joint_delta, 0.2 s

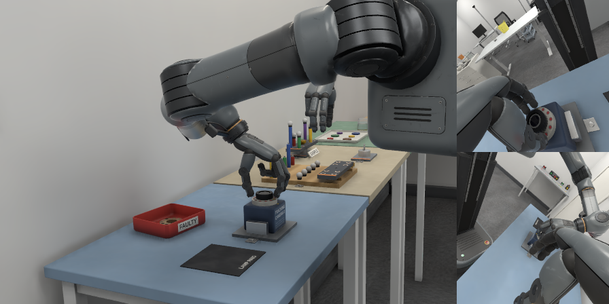R joints 28 68 -13 102 113 -99 -72, 488 -307 212, 0 2 -100, -27 96 2, 72, tips 16 2 124, 28 91 125, 6 91 125, -13 40 66. L joints 70 31 -79 66 -61 82 74, 468 -24 97, -1 0 -100, 84 55 -1, 44, tips 17 -16 123, 26 -77 124, 6 -77 125, -13 -41 66. Torso joints 727. Base. Camera -288 897 420, 67 -72 -19, -73 -68 -4

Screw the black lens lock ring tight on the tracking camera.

R500500500500500500500501t500499500i500500500m500500500r500500500 L456595520630482325727499t500500500i500500500m500500500r500500500
